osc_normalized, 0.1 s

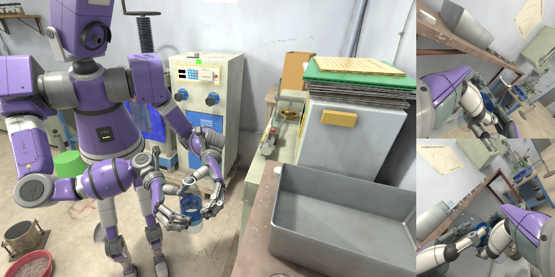R 477 207 14, 60 77 -22, 79 -61 0, 48, tips 15 12 124, 20 75 126, 4 75 125, -13 76 122. L 479 213 50, 39 -85 -34, -91 -42 0, 76, tips 15 -1 124, 21 -92 125, 4 -91 125, -13 -92 121. Camera 843 115 442, -81 32 -49, 37 93 -1

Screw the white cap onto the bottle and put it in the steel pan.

[0.000, 0.000, 0.000, 0.000, 0.000, 0.000, 0.30, 0.000, 0.000, 0.000, 0.000, 0.000, 0.000, 0.000, 0.000, 0.000, 0.000, 0.000, 0.000, -0.008, 0.025, 0.012, 0.012, 0.007, 0.014, -0.65, 0.000, 0.000, 0.000, 0.000, 0.000, 0.000, 0.000, 0.000, 0.000, 0.000, 0.000, 0.000]
